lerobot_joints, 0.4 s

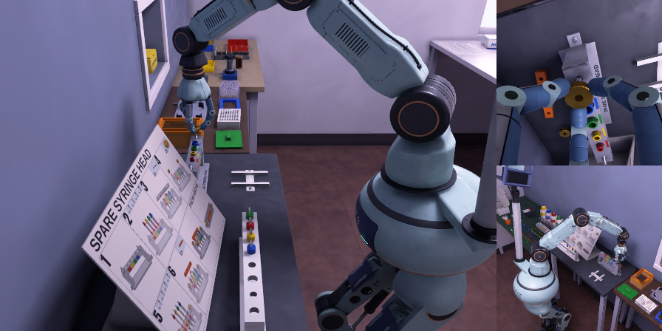R joints 32 39 78 5 57 -168, 488 -312 942, 0 1 -100, -68 73 1, 23, tips 0 -19 146, 16 9 146, -18 10 146. Torso joints 273. Base. Camera 401 823 1452, -5 -87 -49, -100 5 1
{"j1.pos": 32.1, "j2.pos": 38.8, "j3.pos": 78.0, "j4.pos": 5.5, "j5.pos": 56.9, "j6.pos": -167.8, "grip.pos": 16, "thumb_x.pos": 0.0, "thumb_y.pos": -19.1, "thumb_z.pos": 145.7, "index_x.pos": 16.4, "index_y.pos": 9.4, "index_z.pos": 146.1, "middle_x.pos": -18.4, "middle_y.pos": 10.1, "middle_z.pos": 146.0, "t1.pos": 273.3, "forward.pos": 0.0, "left.pos": 0.0, "turn_left.pos": 0.0}

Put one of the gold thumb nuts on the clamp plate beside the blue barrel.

{"j1.pos": 32.0, "j2.pos": 39.8, "j3.pos": 78.4, "j4.pos": 5.5, "j5.pos": 55.4, "j6.pos": -167.9, "grip.pos": 6, "thumb_x.pos": 0.0, "thumb_y.pos": -5.4, "thumb_z.pos": 138.8, "index_x.pos": -1.8, "index_y.pos": -1.0, "index_z.pos": 136.1, "middle_x.pos": -0.9, "middle_y.pos": -0.4, "middle_z.pos": 136.8, "t1.pos": 273.3, "forward.pos": -0.2, "left.pos": 0.2, "turn_left.pos": 0.0}
